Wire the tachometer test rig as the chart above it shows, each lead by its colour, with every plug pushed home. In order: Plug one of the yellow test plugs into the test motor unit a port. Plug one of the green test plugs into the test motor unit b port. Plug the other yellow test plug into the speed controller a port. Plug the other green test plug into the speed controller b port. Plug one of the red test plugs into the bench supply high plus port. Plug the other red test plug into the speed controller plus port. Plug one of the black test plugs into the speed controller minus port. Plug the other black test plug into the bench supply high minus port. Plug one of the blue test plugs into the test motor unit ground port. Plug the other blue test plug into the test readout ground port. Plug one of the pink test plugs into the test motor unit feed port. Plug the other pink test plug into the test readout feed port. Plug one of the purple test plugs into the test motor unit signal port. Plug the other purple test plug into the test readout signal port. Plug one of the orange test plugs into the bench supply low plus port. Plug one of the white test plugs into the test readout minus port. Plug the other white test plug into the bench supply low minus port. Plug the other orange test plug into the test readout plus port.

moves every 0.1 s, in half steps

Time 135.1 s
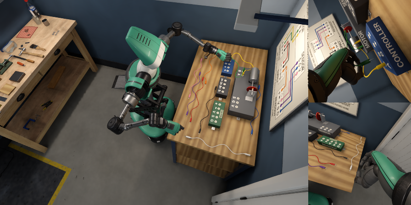C560 R502778367513594532590502457009t517530606i518564608m506543574r490540566l478539559e402777373 L629804529595525520480498598000t518462606i519448607m507455563r490457556l478459551e518779600

L531506488
L515504493
hold
hold
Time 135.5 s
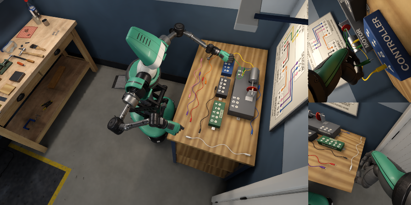C560 R502777367513594532590502457009t517530606i518564608m506543574r490540566l478539559e402777373 L633805528595524520480498598000t518462606i519448607m507455563r490457556l478459551e521779598

L500500500
hold
hold
hold
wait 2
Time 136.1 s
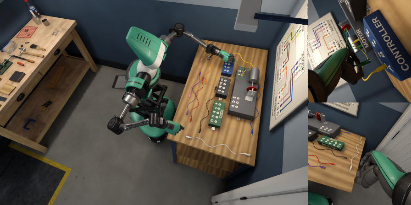C560 R502778367513594532590502457009t517530606i518564608m506543574r490540566l478539559e402777373 L633805528595524520480498598000t518462606i519448607m507455563r490457556l478459551e521779598

L500502500497500498500
L502506501495500494500
L503510502491500491500
L503510500490500490500
